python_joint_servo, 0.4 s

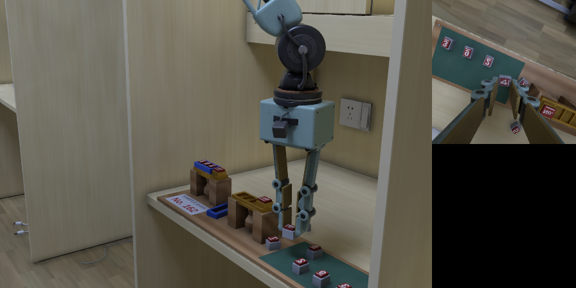R joints 36 54 89 0 36 -53, 735 -516 840, 1 -1 -100, -28 96 -1, 25. Torso joints 159. Camera 81 -1208 1258, 54 80 -27, 83 -56 0
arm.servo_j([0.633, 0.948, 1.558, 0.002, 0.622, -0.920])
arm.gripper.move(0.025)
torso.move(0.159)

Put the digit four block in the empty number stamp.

arm.servo_j([0.562, 0.840, 1.650, 0.002, 0.653, -1.547])
arm.gripper.move(0.019)
